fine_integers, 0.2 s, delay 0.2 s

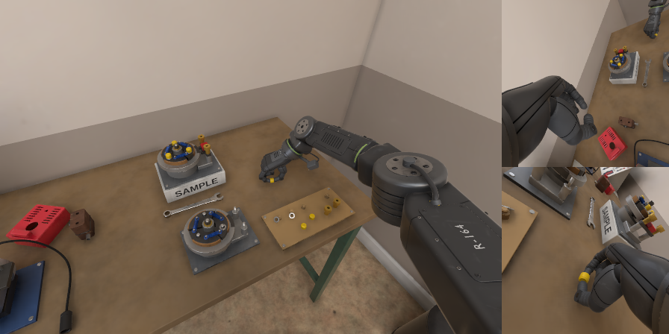R 635 -80 13, 6 0 -100, -7 100 0, 2, tips 14 28 91, 16 46 92, 5 38 53, -8 36 47, -18 35 43. L 420 432 366, 0 0 -100, -95 31 0, 4, tips 15 -27 91, 15 -51 91, 6 -36 63, -8 -34 55, -18 -33 50. Base. Camera 137 -1 543, 73 -2 -68, -3 -100 0
63539,-8037,1289,-1007,30843,1,194,1439,2765,9106,1578,4620,9182,529,3818,5266,-842,3604,4660,-1817,3483,4258,41959,43210,36611,18511,-25373,66,362,1471,-2741,9076,1499,-5102,9144,559,-3623,6251,-832,-3390,5527,-1759,-3278,4967,0,0,0

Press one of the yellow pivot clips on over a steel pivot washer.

63572,-8029,916,-1007,30826,0,0,1433,3231,9000,1740,3950,8712,530,3777,5264,-855,3581,4669,-1783,3484,4263,41963,43213,36605,18510,-25373,66,368,1464,-2753,9074,1542,-5095,9137,555,-3640,6201,-836,-3389,5489,-1731,-3290,4950,5,2,1
